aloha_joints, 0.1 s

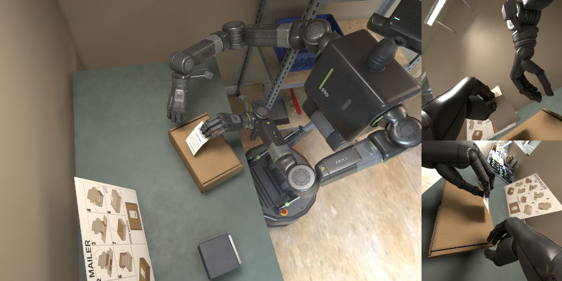R joints 54 47 -45 82 84 -74 -37, 531 -264 940, -2 -3 -100, 51 86 -4, 14, tips 15 32 124, 21 61 125, 4 62 125, -13 62 122, -28 64 109. L joints 63 -2 -102 91 -35 -93 99, 493 -147 989, 86 -10 -51, -50 6 -86, 0, tips 15 -46 122, 21 -56 125, 4 -56 125, -12 -51 120, -28 -54 109. Torso joints 333. Base. Camera 802 310 1960, -28 -37 -88, -89 45 9
[1.092, -0.037, -1.777, 1.589, -0.616, -1.622, 1.721, 0.00, 0.015, -0.046, 0.122, 0.021, -0.056, 0.125, 0.004, -0.056, 0.125, -0.012, -0.051, 0.120, -0.028, -0.054, 0.109, 0.951, 0.816, -0.778, 1.433, 1.468, -1.291, -0.650, 0.15, 0.015, 0.032, 0.124, 0.021, 0.061, 0.125, 0.004, 0.062, 0.125, -0.013, 0.062, 0.122, -0.028, 0.064, 0.109, 0.333, 0.000, 0.000, 0.000]

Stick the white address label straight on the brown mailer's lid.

[1.084, -0.038, -1.779, 1.580, -0.624, -1.618, 1.725, 0.00, 0.015, -0.058, 0.117, 0.020, -0.045, 0.121, 0.004, -0.051, 0.122, -0.012, -0.051, 0.120, -0.028, -0.054, 0.109, 0.952, 0.816, -0.778, 1.433, 1.468, -1.292, -0.650, 0.15, 0.015, 0.032, 0.124, 0.021, 0.061, 0.125, 0.004, 0.061, 0.125, -0.013, 0.062, 0.122, -0.028, 0.064, 0.109, 0.332, 0.000, 0.000, 0.001]
